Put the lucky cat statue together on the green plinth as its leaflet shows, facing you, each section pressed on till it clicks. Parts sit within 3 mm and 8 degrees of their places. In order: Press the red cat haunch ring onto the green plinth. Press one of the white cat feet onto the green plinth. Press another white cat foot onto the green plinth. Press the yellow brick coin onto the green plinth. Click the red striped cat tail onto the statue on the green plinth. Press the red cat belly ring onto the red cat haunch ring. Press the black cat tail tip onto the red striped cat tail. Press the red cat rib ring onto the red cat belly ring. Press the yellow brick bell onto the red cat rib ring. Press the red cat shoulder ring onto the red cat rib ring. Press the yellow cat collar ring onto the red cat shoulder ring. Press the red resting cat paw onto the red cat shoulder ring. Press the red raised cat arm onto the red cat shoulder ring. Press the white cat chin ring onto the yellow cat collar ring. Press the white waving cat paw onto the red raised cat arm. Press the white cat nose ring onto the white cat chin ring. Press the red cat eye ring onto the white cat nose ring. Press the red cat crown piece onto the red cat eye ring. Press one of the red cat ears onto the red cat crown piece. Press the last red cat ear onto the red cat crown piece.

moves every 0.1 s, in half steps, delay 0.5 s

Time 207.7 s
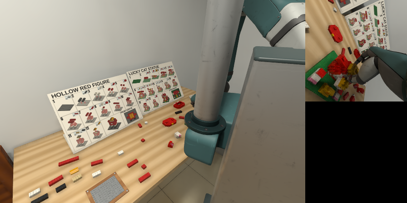C527 R562601426532590530436497577028t515517624i515574625m506545563e567465388

hold
R501506498t502522496i502478495
R499512497t504533491i504468490
R498518499t504535490i504466489
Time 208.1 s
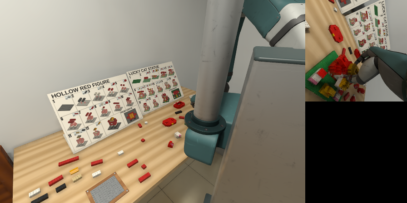C527 R561602425532590530436497577028t515517624i515574625m506545563e567465388

R500522500i505466488
R500522500
hold
hold
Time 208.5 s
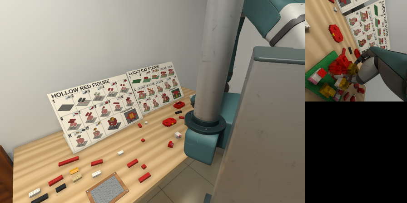C527 R562602425532590530436497577027t514518624i515574625m506545563e566466388

hold
R500506500
R500496500t504526494i505473493
R500494500t501509499i502490499
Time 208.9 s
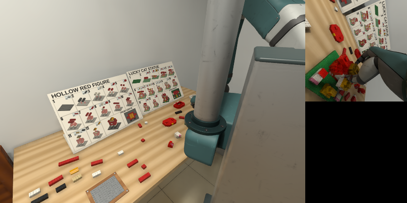C527 R561603425532590531436496577026t513519624i514574625m506545563e566467389

R500494500t499499500i500501500
Rt498497500i498503500
Rt498495499i498504499
Rt500491500i500508500m500499505
Rt501493500i501507500m500500506
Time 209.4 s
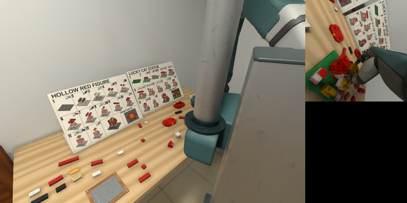C527 R562602425532590530436497577027t514518624i515575625m506545563e567466388

Rt502495500i502504500m500500506
Rt502495501i501500500m500500506
R501496498t502500501i500495500m500499506
R503474499497504503500t501503500i500497500m500499504
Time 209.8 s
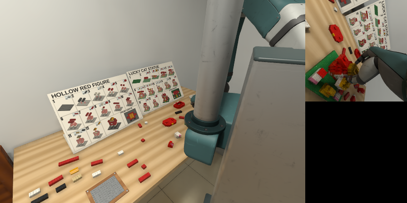C527 R562602425532590530436497577033t513514624i513579625m506545563e567465388

R506454502495510507500t501513498i501489499m500499500
R517452511484528517500t502524496i502480497m500500497
R526466520475546528500t501500500i500498500m500500501
R532480527468560534500t500491501i500507501m500500502
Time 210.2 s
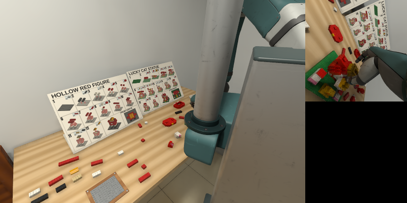C527 R561602426532590530436497577037t514513624i515584625m506544571e567465388

R535490526467566536500t499486502
R537498525468568534500
R539502525469570532500
R540506523470570529500i499500500
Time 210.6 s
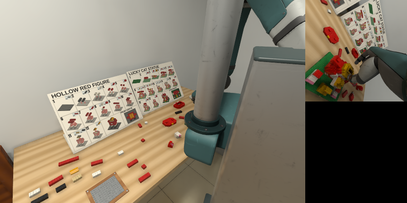C527 R563594426527594519447498585013t516528622i516568624m506543572e571456380

R541508522471570527500
R539510521470570524500
R539510521471572522500
R540512519473572519500
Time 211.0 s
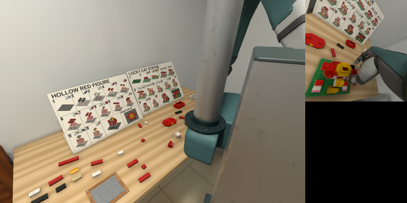C527 R569593430504599489489511599032t515515624i516579625m506543574e576454379

R541512517473572517500
R539514516472574514500
R537514516474572511500
R535514515473572508500
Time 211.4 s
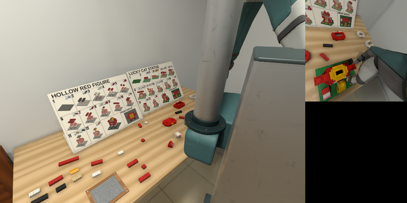C527 R575594434476593473533534588032t515514624i515579625m506543574e581458382

R533514514472572505500
R532514516471572503500
R532516516472570499500
R530516517471568496500
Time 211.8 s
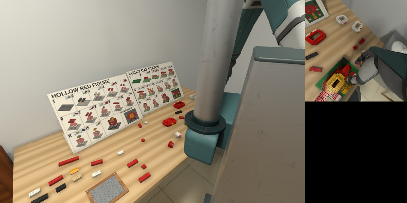C527 R582597438452584475566554552032t515514624i515579625m506543574e586463387

R529516514470568494500
R526516515469568491500
R525518517469566487500
R525518517468564484500
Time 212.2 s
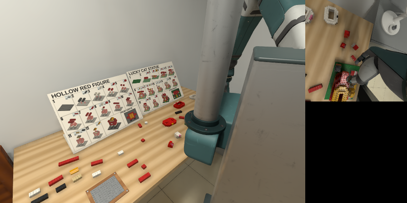C527 R588599442439578487579562502032t515514624i515579625m506543574e590470392

R525520517467562481500
R525522517466562479500
R526526520465560474500
R525530519466556473500
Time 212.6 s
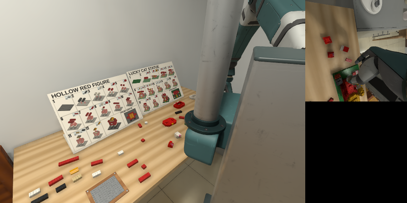C527 R594602445440580500571553453032t515514624i515579625m506543574e593481397

R523536518468550473500
R520544515474538478500
R513548510481526483500
R507534505491514490500
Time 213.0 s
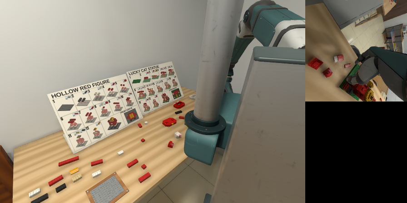C527 R600607449453588504547528416032t515514624i515579625m506543574e595497403

hold
hold
R500500500500500500500
hold
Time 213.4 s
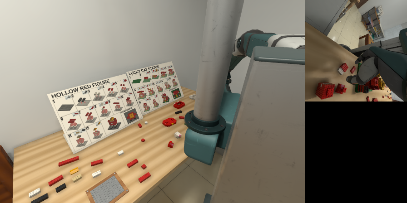C527 R605615452469595497520503402032t515514624i515579625m506543574e596523405

hold
R500510500
R500522500t500501500i500499500
R500526500t500505500i500496500m500500498
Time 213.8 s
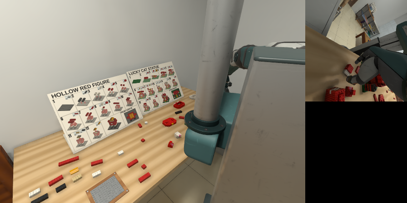C527 R606618452472596496516500401032t515514624i515579625m506543574e596527404

R500522500t500503500i500497500m500501500
R500512500t500504500i500496500m500500499
Rt500501500i500499500m500500501
hold
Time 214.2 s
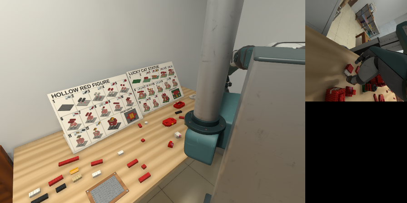C527 R606619453472596495516500401032t515514624i515579625m506543574e596530404

Rt500504500i500494500
Rt500505500i500494500
Ri500494500
Rt500505500i500494500
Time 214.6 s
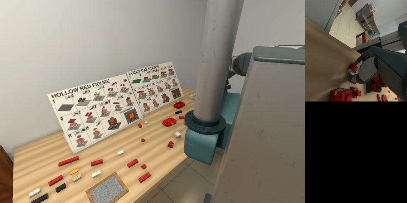C527 R606623453472596495516500401027t515518624i515575625m506544574e596535403

Rt500502499i501497499
Rt500503499i501495499m500500498
Rm500500497
Rt500506499i500495499
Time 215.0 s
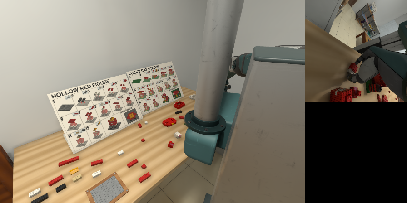C527 R606623453472596496516500401021t515521625i515571626m506543574e596534403

Rm500500497
hold
hold
R498500499501512487500m500500498
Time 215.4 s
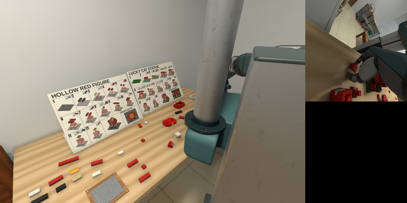C527 R606623453472596496516500401020t515522624i516569625m506543572e596534403

R496500498501524477500
R494500498503530473500
R496502498501526477500
R498500499500516485500
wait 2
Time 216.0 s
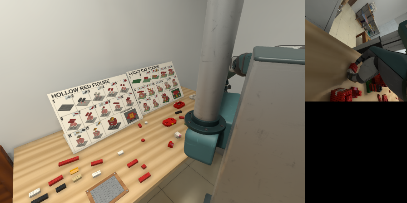C527 R606623453477597497510500401020t515522624i515569625m506544569e595530404

R500502500500500500500
R500498500t502507499i501493499
R500486500500498500500t502511498i501490498m500501498
R499472497500494504500t502512498i501488498m500500497
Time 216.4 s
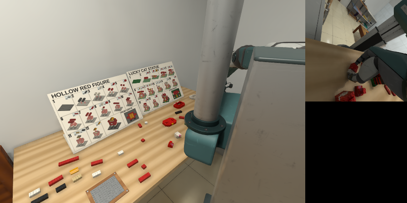C527 R605623453490600501495500400020t515522624i515569625m506543568e594526405

R493462491503484512500m500500497
R487458486508470521500m500500497
R476452479512456529500m500501498
R470448474514446534500
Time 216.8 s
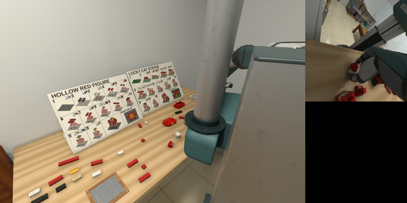C527 R605623453490600501495500400019t515522624i515569625m506543568e594525405

R464446472515442537500
R459448469516438535500
R452450469518436534500
R448454469519436532500
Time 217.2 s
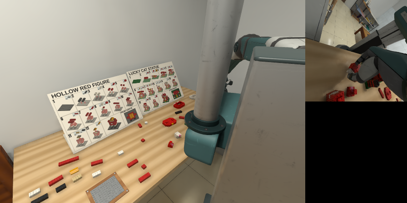C527 R603615451480598502510504401019t516523624i514568626m506544564e594509405

R441460471519436527500
R436464471520434526500
R430468470522434525500
R424474468524432521500
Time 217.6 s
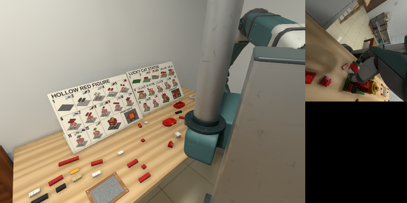C527 R594604445455590499546522414019t516523624i514568626m506545564e591489401

R418480468525434519500
R416484467524434515500
R416488467527434514500
R416490467527432514500t499512498m500500499
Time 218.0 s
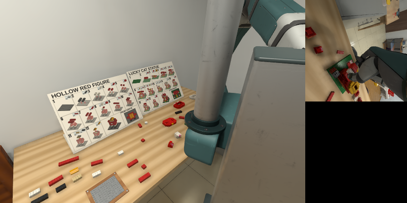C527 R581596438441580487572544447019t516523624i514568626m506545564e584474395

R419492466526432511500
R422496465526430511500
R427500462528430510500
R431502462529430508500
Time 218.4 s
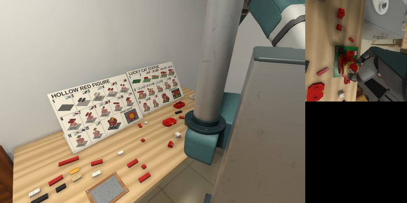C527 R564592431441576472580559493019t516523624i514568626m506545564e574463387

R434504461527430507500
R437506460528428505500
R440508457531428504500
R442510453532428502500
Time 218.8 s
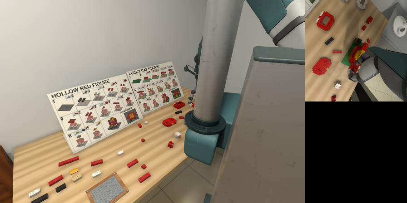C527 R547591423452578460566562542019t514523624i514569626m506545563e565457380

R444514452532428501500
R448518450533428499500
R452520449534430497500
R453524447536430498500t502511498i502488497
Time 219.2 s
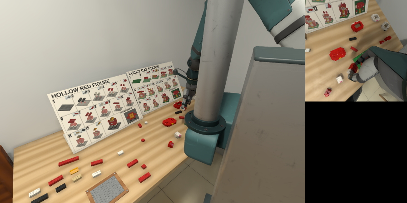C527 R535592415470585457531552580019t514523624i514569626m506545563e558454375

R454530446538430497500
R454538446539430495500
R453550447539432495500
R456562449537438494500
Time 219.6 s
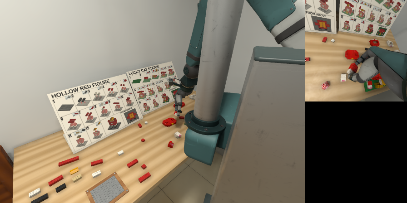C527 R525595406490594467485531594019t514523624i514569626m506545563e551454371

R465568459528452496500
R475566472519468497500
R485544485509484499500
hold
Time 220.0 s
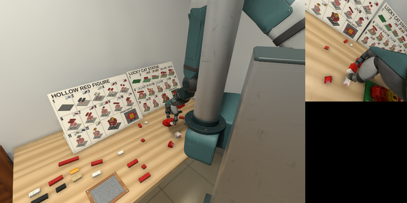C527 R517602396504600493441508580019t515523625i515568626m506545563e539461372

hold
R501500498
hold
R500492500e500494500
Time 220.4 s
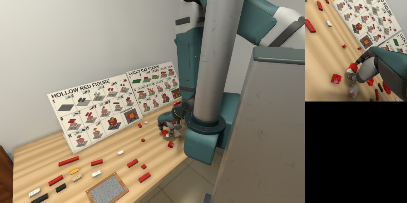C527 R511615390507599513419498559019t515523625i515568626m506545563e528476375

R500478500e500480500
R500464500e500464500
R501452498e501454498
R500442500e504442495
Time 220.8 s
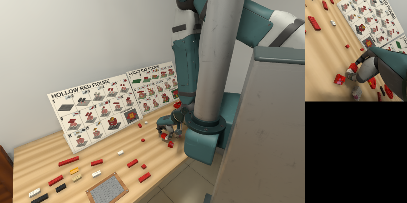C527 R511616390506599513419497558019t515523625i515568626m506545563e527476375

R500446500e503446497
R502452501e503452499
R502456501e500458500
R500454500e500456500
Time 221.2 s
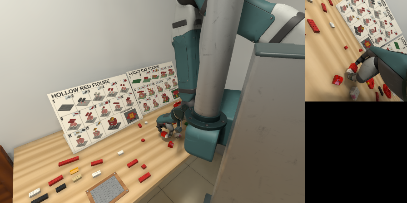C527 R511611390506599513419497558019t515523625i515568626m506545563e528469375

R501456498e497458501
R501454498e499456502
R500454500e499456502
R499460502e497462503
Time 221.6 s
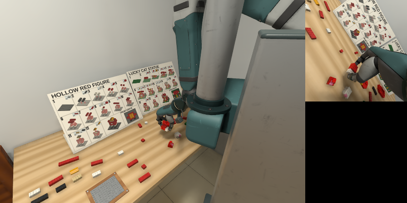C527 R511600390506599513419497558019t515523625i515568626m506545563e528459374

R500476500e496476505
R500490500
hold
hold
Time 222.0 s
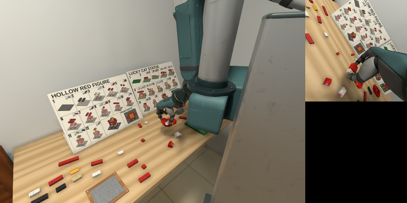C527 R511590390506599513419497558019t515523625i515568626m506545563e528449375

hold
hold
Rt500511498 B494500500
B481500500
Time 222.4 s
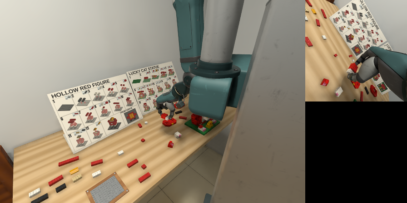C527 R511586390506599513419497558019t515523625i515568626m506545563e527446375

B468500500
B464500500
B473500500
B488500496
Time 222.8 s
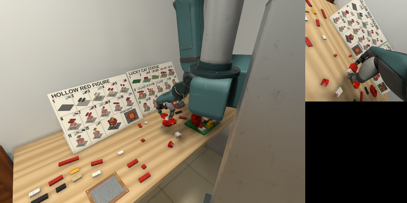C527 R510586390506599513419497558019t515523625i515568626m506545563e527446374

B499500485
B501500467
R503500499 B500500450
B500500439
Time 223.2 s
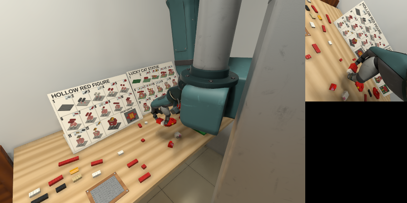C527 R503586377506599514419497558019t515522625i515568626m506545563e521446364

B500500435
R503500503 B500500438
B500500448
B500500465
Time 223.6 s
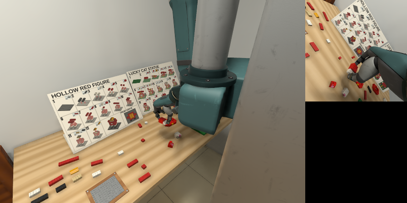C527 R511586383507599513424497565019t515522625i515568626m506545563e526446367

B501500484
B507500497
R499500502 B518500501
R501500503 B531500500
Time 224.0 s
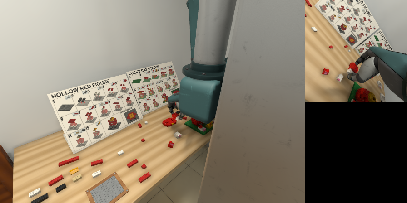C527 R526586391509599511436497577019t515522625i515568626m506545563e539446372

B544500500
R504500502 B554500500
B561500499
B566500499
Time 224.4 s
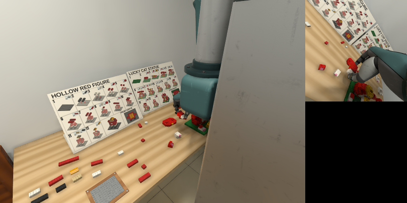C527 R531586394510599511438497579019t515522625i515568626m506545563e543446375

B568500499
B568500499
B563500499
B557500499
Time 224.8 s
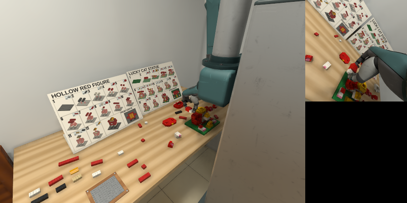C527 R546586408510599511438497579019t515522625i515568626m506545563e558446389

B548500499
B537500499
B523500499
B510500500
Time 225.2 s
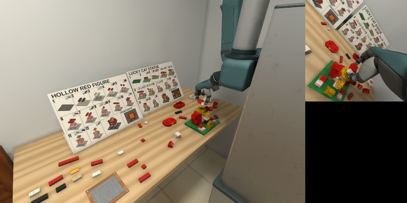C527 R567586427509599511439497579019t515522625i515568626m506545563e578446408

hold
hold
hold
hold
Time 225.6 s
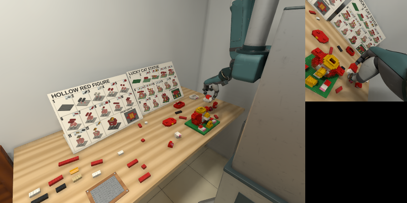C527 R579586438509599511439497579019t515522625i515568626m506545563e590446419

hold
hold
R497510497
R497522497
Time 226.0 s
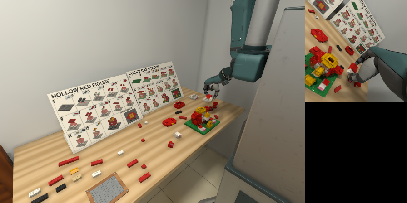C527 R579586438510599511439497579019t515522625i515568626m506545563e591446419

R494538498
R493546497500498500500
R493548495
R495542496
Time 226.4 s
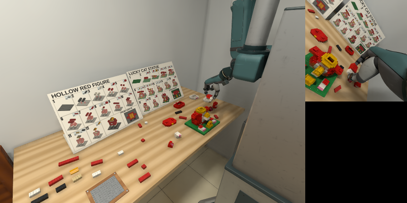C527 R578587437510599511439497579019t515522625i515568626m506545563e590447419

R498524499
R500508500
hold
hold
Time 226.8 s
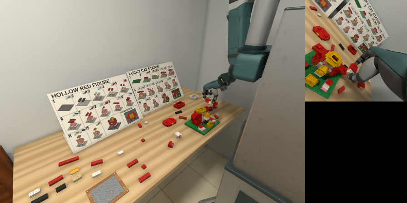C527 R577595437509599511438498578019t515522625i515568626m506545563e587456422

R500504500503496499500
R500508500504492495500
R500510500
R500508500
R501508498
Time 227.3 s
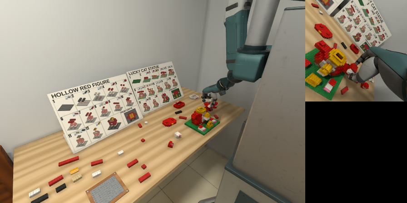C527 R577599437509599511438497578019t515522625i515568626m506545563e587459423

R501506498
R500508500
R497508501
hold
